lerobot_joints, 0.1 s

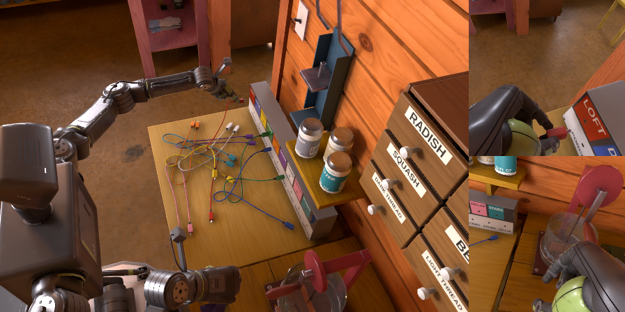R joints 108 74 -76 133 -96 80 -98, 400 -219 253, 9 37 -93, 97 -23 0, 12, tips 15 28 124, 15 66 125, 7 44 74, -10 40 66, -22 40 59. L joints 76 57 -68 63 55 -65 113, 657 509 104, 60 -31 -74, -8 -94 34, 1, tips 15 -36 124, 16 -59 125, 7 -45 62, -10 -43 56, -22 -42 51. Torso joints 283. Base. Camera 323 -541 1125, 19 59 -78, 96 -29 1
{"right_j1.pos": 107.9, "right_j2.pos": 74.1, "right_j3.pos": -76.2, "right_j4.pos": 133.1, "right_j5.pos": -96.2, "right_j6.pos": 80.3, "right_j7.pos": -97.6, "right_grip.pos": 13, "right_thumb_x.pos": 14.8, "right_thumb_y.pos": 27.5, "right_thumb_z.pos": 124.3, "right_index_x.pos": 14.8, "right_index_y.pos": 66.3, "right_index_z.pos": 125.3, "right_middle_x.pos": 6.7, "right_middle_y.pos": 43.6, "right_middle_z.pos": 73.9, "right_ring_x.pos": -9.7, "right_ring_y.pos": 40.1, "right_ring_z.pos": 65.8, "right_little_x.pos": -21.8, "right_little_y.pos": 39.6, "right_little_z.pos": 59.0, "left_j1.pos": 75.9, "left_j2.pos": 56.6, "left_j3.pos": -68.0, "left_j4.pos": 63.4, "left_j5.pos": 55.2, "left_j6.pos": -65.1, "left_j7.pos": 113.3, "left_grip.pos": 2, "left_thumb_x.pos": 15.5, "left_thumb_y.pos": -35.8, "left_thumb_z.pos": 124.0, "left_index_x.pos": 15.6, "left_index_y.pos": -59.3, "left_index_z.pos": 125.1, "left_middle_x.pos": 6.6, "left_middle_y.pos": -45.2, "left_middle_z.pos": 62.5, "left_ring_x.pos": -10.4, "left_ring_y.pos": -42.9, "left_ring_z.pos": 56.1, "left_little_x.pos": -21.8, "left_little_y.pos": -41.7, "left_little_z.pos": 51.1, "t1.pos": 282.6, "forward.pos": 0.0, "left.pos": 0.0, "turn_left.pos": 0.0}

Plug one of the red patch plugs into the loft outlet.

{"right_j1.pos": 107.9, "right_j2.pos": 74.2, "right_j3.pos": -76.2, "right_j4.pos": 133.2, "right_j5.pos": -96.2, "right_j6.pos": 80.2, "right_j7.pos": -97.6, "right_grip.pos": 13, "right_thumb_x.pos": 14.2, "right_thumb_y.pos": 27.7, "right_thumb_z.pos": 124.5, "right_index_x.pos": 14.6, "right_index_y.pos": 66.2, "right_index_z.pos": 125.4, "right_middle_x.pos": 6.6, "right_middle_y.pos": 43.2, "right_middle_z.pos": 73.2, "right_ring_x.pos": -9.7, "right_ring_y.pos": 40.1, "right_ring_z.pos": 65.6, "right_little_x.pos": -21.7, "right_little_y.pos": 39.6, "right_little_z.pos": 59.1, "left_j1.pos": 76.9, "left_j2.pos": 54.6, "left_j3.pos": -69.8, "left_j4.pos": 61.0, "left_j5.pos": 53.4, "left_j6.pos": -64.5, "left_j7.pos": 118.3, "left_grip.pos": 0, "left_thumb_x.pos": 19.3, "left_thumb_y.pos": -62.8, "left_thumb_z.pos": 112.0, "left_index_x.pos": 21.4, "left_index_y.pos": -31.6, "left_index_z.pos": 112.2, "left_middle_x.pos": 6.6, "left_middle_y.pos": -45.2, "left_middle_z.pos": 62.4, "left_ring_x.pos": -10.5, "left_ring_y.pos": -43.3, "left_ring_z.pos": 56.0, "left_little_x.pos": -21.4, "left_little_y.pos": -41.7, "left_little_z.pos": 51.0, "t1.pos": 282.9, "forward.pos": 0.0, "left.pos": 0.1, "turn_left.pos": 0.0}
